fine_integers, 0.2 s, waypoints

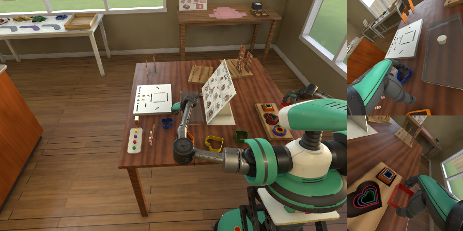R 590 -242 106, 0 2 -100, 100 -7 0, 61, tips 15 8 124, 24 83 125, 6 84 125, -10 43 55, -22 42 51. L 573 474 107, 0 0 -100, -81 -59 0, 83, tips 15 2 124, 24 -96 126, 6 -96 125, -10 -40 66, -21 -39 59. Base. Camera -418 577 1033, 73 -5 -68, -9 -100 -3
59007,-24183,10562,-22820,-21368,-149,6056,1475,807,12424,2380,8345,12503,617,8381,12528,-993,4262,5549,-2194,4192,5091,57280,47392,10655,27954,-14264,9,8282,1523,207,12448,2351,-9574,12553,646,-9577,12525,-965,-3983,6627,-2136,-3940,5928,0,0,0

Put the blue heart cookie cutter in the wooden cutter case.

58940,-24326,10573,-22813,-21363,-178,4601,1601,2015,12421,2358,7726,12527,652,7795,12503,-1016,4205,5606,-2157,4191,5093,57205,47249,10785,27977,-14276,16,8314,1530,273,12450,2324,-9622,12545,643,-9595,12525,-966,-3982,6633,-2120,-3950,5929,1498,2445,-342
